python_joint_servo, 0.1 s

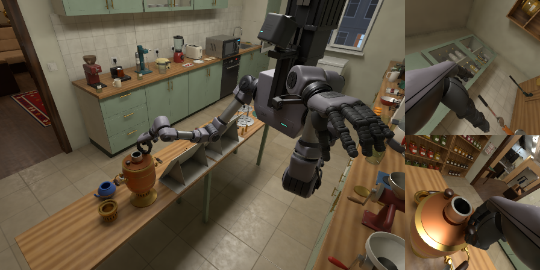R joints 28 12 84 -15 -84 39, 593 -436 333, 0 -4 -100, 71 -70 3, 18, tips 15 29 124, 22 63 125, 5 61 125, -12 43 56, -28 40 51. L joints 72 17 118 137 110 164, 511 433 867, 27 67 -69, -50 -51 -69, 96, tips 15 12 123, 26 -105 124, 5 -106 125, -16 -106 122, -40 -102 103. Torso joints 609. Base. Camera 923 541 1117, -50 -67 -55, -81 58 4
right.servo_j([0.490, 0.213, 1.472, -0.265, -1.469, 0.677])
right.gripper.move(0.018)
right.move_thumb(0.015, 0.029, 0.124)
right.move_index(0.022, 0.063, 0.125)
right.move_middle(0.005, 0.061, 0.125)
right.move_ring(-0.012, 0.043, 0.056)
right.move_little(-0.028, 0.040, 0.051)
left.servo_j([1.264, 0.300, 2.064, 2.385, 1.913, 2.871])
left.gripper.move(0.096)
left.move_thumb(0.015, 0.012, 0.123)
left.move_index(0.026, -0.105, 0.124)
left.move_middle(0.005, -0.106, 0.125)
left.move_ring(-0.016, -0.106, 0.122)
left.move_little(-0.040, -0.102, 0.103)
torso.move(0.609)
base.move(0.000, 0.000, 0.000)

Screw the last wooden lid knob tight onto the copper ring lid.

right.servo_j([0.552, 0.163, 1.361, -0.423, -1.537, 0.896])
right.gripper.move(0.003)
right.move_thumb(0.016, 0.043, 0.120)
right.move_index(0.021, 0.057, 0.123)
right.move_middle(0.005, 0.054, 0.122)
right.move_little(-0.027, 0.039, 0.051)
left.servo_j([1.265, 0.300, 2.062, 2.385, 1.912, 2.871])
